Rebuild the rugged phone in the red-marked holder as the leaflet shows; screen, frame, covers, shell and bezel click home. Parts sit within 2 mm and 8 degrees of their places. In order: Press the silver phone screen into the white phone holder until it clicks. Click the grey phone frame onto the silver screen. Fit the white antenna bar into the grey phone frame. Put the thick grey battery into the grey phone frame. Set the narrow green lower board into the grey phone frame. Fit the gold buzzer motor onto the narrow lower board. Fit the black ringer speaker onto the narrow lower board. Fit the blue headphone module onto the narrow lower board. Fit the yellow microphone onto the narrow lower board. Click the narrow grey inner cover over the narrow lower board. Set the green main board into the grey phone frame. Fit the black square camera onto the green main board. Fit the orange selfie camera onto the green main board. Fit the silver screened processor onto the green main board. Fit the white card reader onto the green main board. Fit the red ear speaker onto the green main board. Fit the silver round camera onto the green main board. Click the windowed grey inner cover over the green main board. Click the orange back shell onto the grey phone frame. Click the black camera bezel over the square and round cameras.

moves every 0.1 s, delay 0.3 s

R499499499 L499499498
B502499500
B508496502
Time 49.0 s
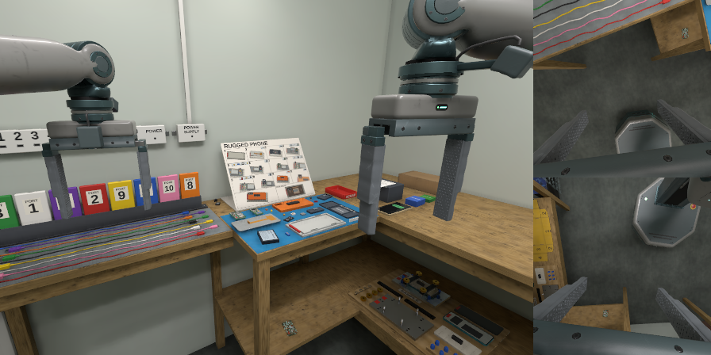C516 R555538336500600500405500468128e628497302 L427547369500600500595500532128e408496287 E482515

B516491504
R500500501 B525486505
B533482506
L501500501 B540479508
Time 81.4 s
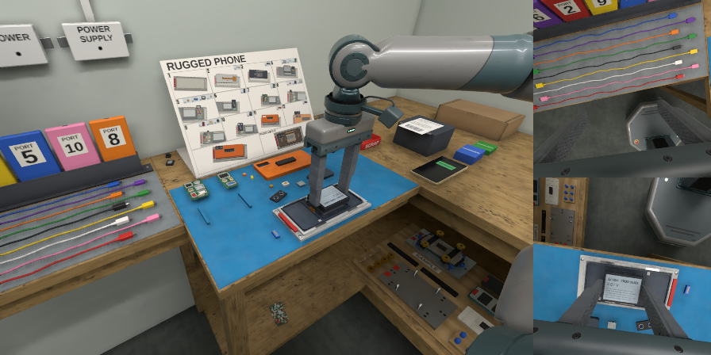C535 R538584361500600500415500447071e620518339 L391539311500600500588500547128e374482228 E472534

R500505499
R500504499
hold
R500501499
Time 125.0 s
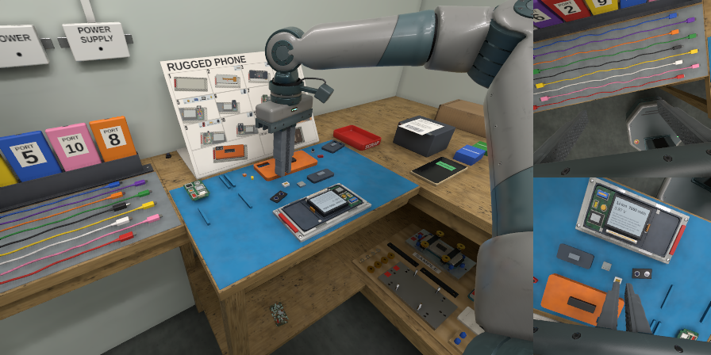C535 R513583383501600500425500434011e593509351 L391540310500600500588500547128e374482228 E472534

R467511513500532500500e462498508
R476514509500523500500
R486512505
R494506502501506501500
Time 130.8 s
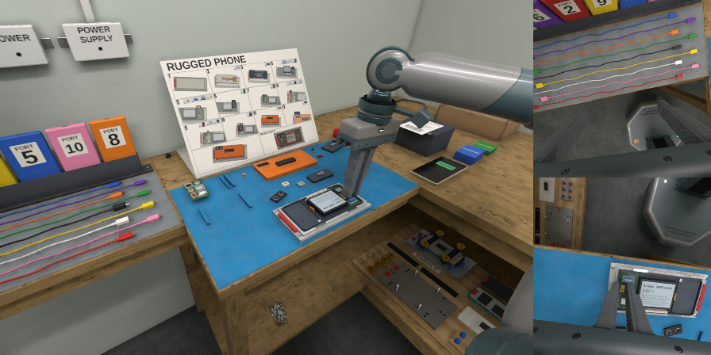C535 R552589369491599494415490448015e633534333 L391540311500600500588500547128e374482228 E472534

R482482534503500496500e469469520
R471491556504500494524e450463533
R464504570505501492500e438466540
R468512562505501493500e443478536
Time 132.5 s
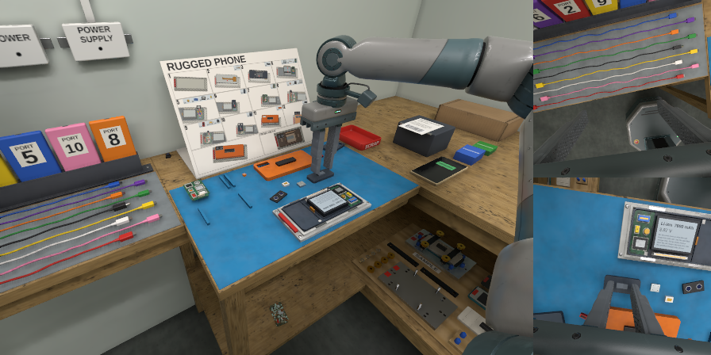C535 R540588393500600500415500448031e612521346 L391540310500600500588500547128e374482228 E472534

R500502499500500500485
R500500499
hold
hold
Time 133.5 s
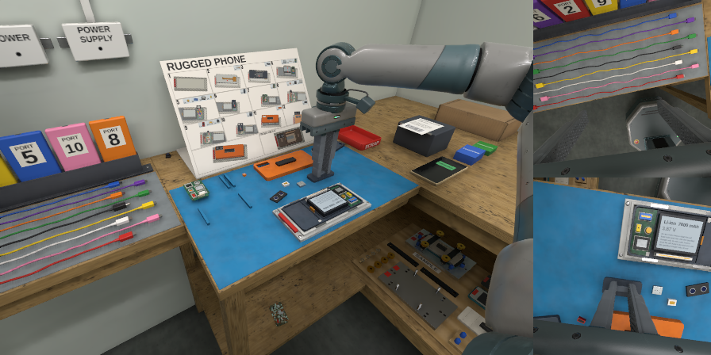C535 R540591393500600500415500448021e612522346 L391540310500600500588500547128e374482228 E472534

R507485481500468500500e509498493
R508491479500462500500
R508496478500460499500
R508498477500460499500
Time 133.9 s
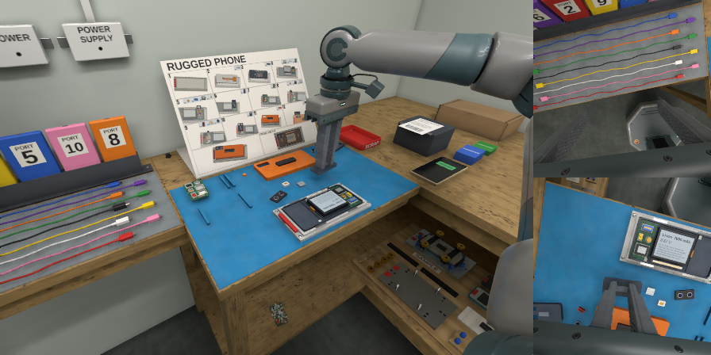C535 R541583391500600500421500438021e613520345 L391540310500600500588500547128e374482228 E472534

R508499477500460499500
R508499477500459500500e513508493
R508499477500459500500e512507493
R508499477499459500500e512507493
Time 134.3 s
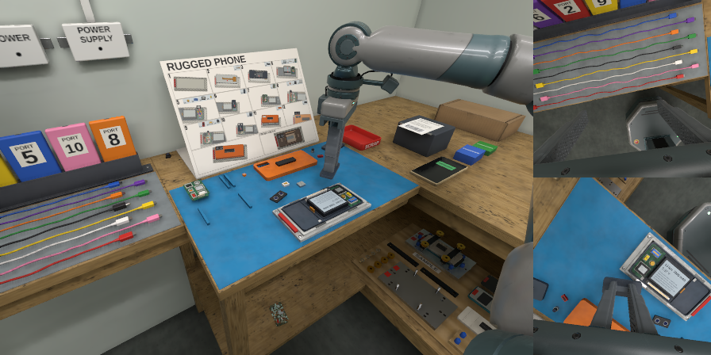C535 R544581384500600500458500409021e617522343 L391540310500600500588500547128e374482228 E472534

R508499477499460500500e512508493
R508499477499460500500e512508493
R508500477500460500500
R507505480500465500500
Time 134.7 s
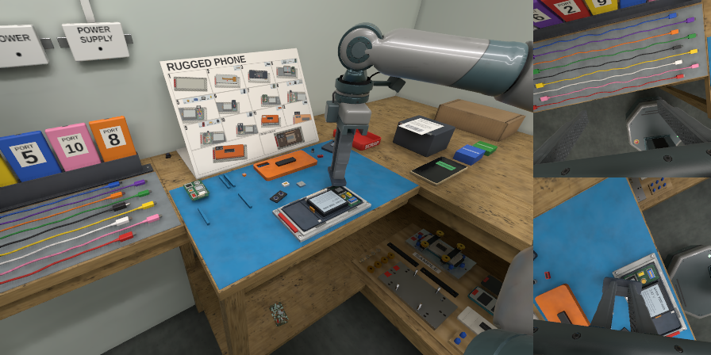C535 R546581377500600500502500400021e622524340 L391540310500600500588500547128e374482228 E472534

R506510483500471500500
R504510489500481500500
hold
R500502497
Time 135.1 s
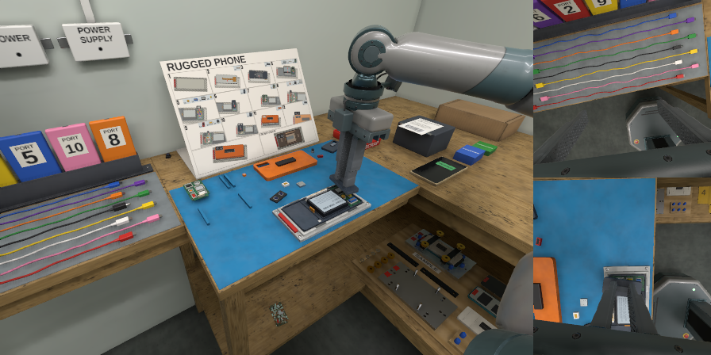C535 R549582371500600500538500408021e626527338 L391540311500600500588500547128e374482228 E472534

hold
hold
R500503499
R500507498499501501500
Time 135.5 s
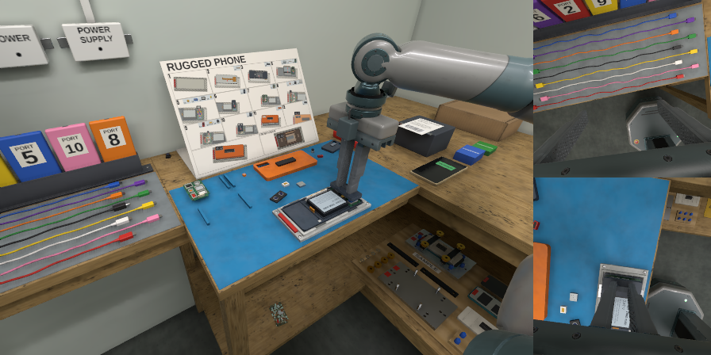C535 R550584369500600500553500415021e627530337 L391540311500600500588500547128e374482228 E472534

R500509498
R500507499
R500506499
R500505499
hold
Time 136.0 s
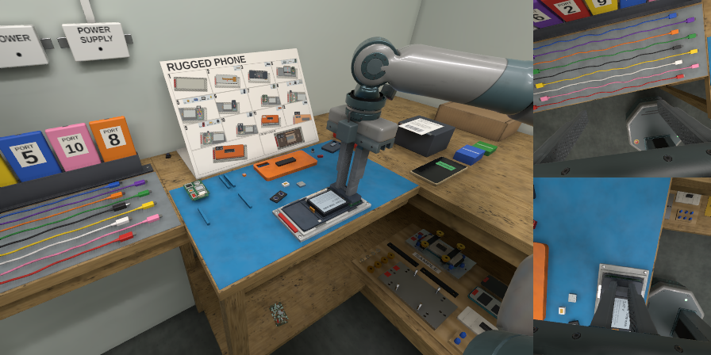C535 R550586369499600500553500415021e628531337 L391540311500600500588500547128e374482228 E472534

hold
hold
R500507499
R500511499
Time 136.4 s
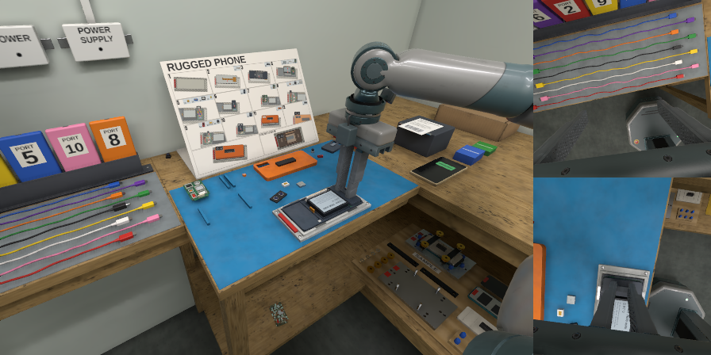C535 R550588369499600499552500415021e628532337 L391540311500600500588500547128e374482228 E472534

R500514499
R500516499
R500516499
hold
R500508499
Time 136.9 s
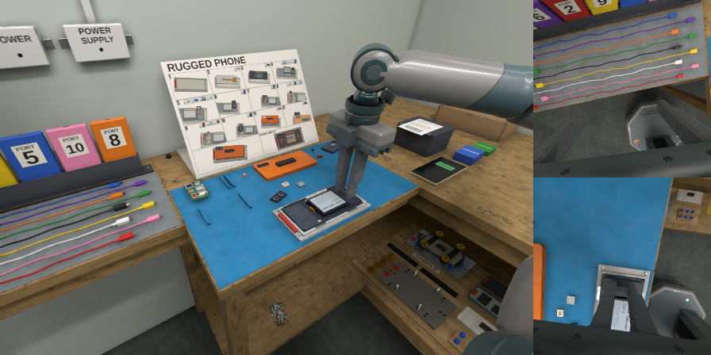C535 R550588370499600500552500415021e628532338 L391540311500600500588500547128e374483228 E472534

R500501499
R500499498
hold
hold
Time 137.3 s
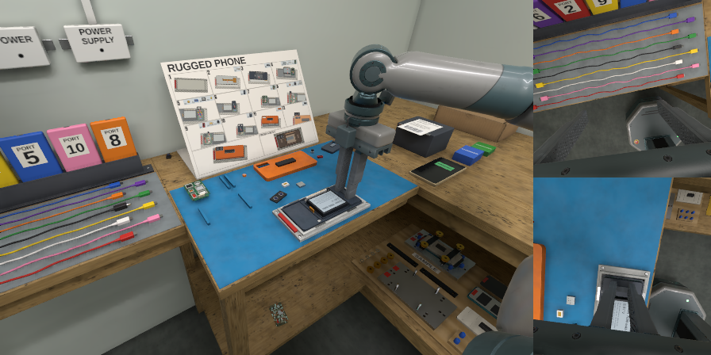C535 R550588370499600500552500415021e628532338 L391540311500600500588500547128e374483229 E472534

hold
hold
hold
R500499499500499500510
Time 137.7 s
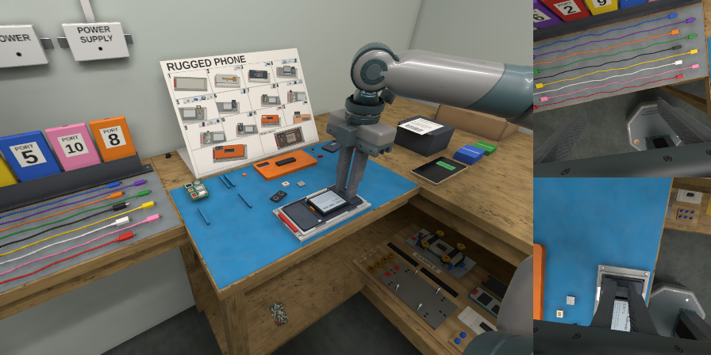C535 R550588369499600500552500415021e628532337 L391540311500600500588500547128e374482228 E472534

R500499499500499500503
R500496499e500495499
R500491499
R492486499
R478485499
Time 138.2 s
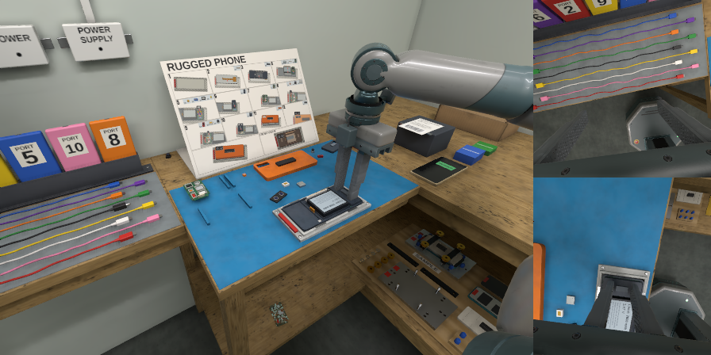C535 R550588369499600500553500415024e628532337 L391540311500600500588500547128e374482228 E472534

R458487499500500500491
R438491500
R424494500e436467534
R417497500e427466534
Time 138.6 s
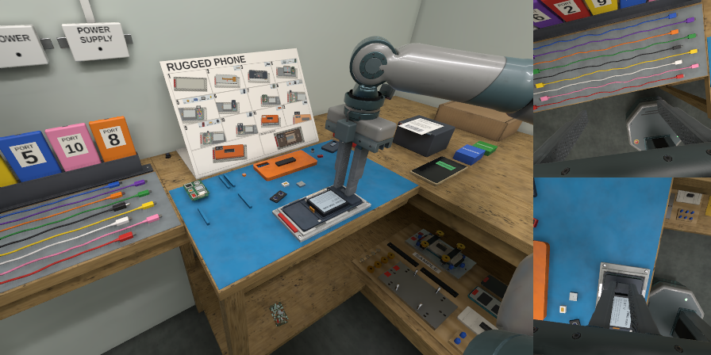C535 R548585369499600500553500415024e626529338 L391540311500600500588500547128e373482228 E472534

R414498499e423469531
R414499499e419475528
R413500499e417480524
R413500500501500501500e416484520
